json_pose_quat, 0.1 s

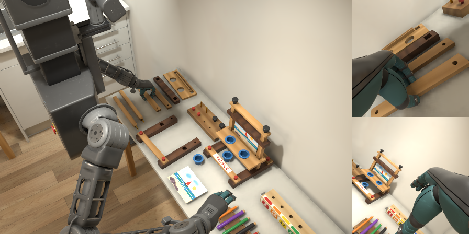R 236 -562 372, 39 14 -91, 86 30 41, 96, tips 15 -12 123, 21 106 124, 4 106 125, -13 107 122. L 457 355 16, 6 0 -100, -100 0 -6, 25, tips 15 -24 124, 23 -65 125, 6 -64 125, -10 -40 63. Base. Camera -114 -946 1366, 34 59 -73, 85 -53 -3
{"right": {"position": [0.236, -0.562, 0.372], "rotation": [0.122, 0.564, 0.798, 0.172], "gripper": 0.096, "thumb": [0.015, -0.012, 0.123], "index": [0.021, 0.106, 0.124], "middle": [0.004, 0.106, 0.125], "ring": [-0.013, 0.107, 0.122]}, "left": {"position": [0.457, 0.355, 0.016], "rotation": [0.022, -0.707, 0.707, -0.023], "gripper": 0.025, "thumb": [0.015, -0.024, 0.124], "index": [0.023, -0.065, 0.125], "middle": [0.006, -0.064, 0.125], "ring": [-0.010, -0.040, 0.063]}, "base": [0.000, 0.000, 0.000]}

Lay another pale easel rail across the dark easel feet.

{"left": {"position": [0.457, 0.354, 0.026], "rotation": [0.022, -0.707, 0.707, -0.024], "gripper": 0.010, "thumb": [0.016, -0.040, 0.121], "index": [0.023, -0.059, 0.124], "middle": [0.006, -0.057, 0.122], "ring": [-0.010, -0.040, 0.061]}}
